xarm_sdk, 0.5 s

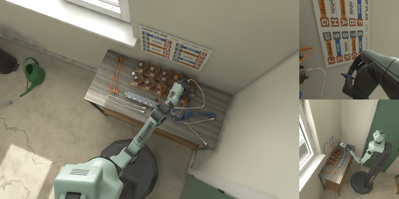R 678 -218 275, 59 -68 -43, 76 27 60, 0, tips 24 41 128, 25 67 130, 8 54 76, -13 51 68. Base. Camera 231 -148 1519, 22 10 -97, 38 -92 0
arm.set_servo_cartesian([678.5, -218.4, 275.0, 126.0, 42.6, 66.8])
arm.set_gripper_position(1)
arm.move_thumb(23.5, 41.4, 128.2)
arm.move_index(25.4, 66.9, 130.4)
arm.move_middle(8.4, 54.4, 75.8)
arm.move_ring(-13.4, 51.2, 67.6)
base.move(0.0, 0.0, 0.0)

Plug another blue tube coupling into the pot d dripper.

arm.set_servo_cartesian([683.0, -169.4, 209.5, 137.4, 57.4, 88.9])
arm.set_gripper_position(0)
arm.move_thumb(25.4, 51.2, 123.9)
arm.move_index(26.1, 58.9, 126.1)
arm.move_middle(8.4, 54.5, 75.8)
arm.move_ring(-13.4, 50.5, 68.1)
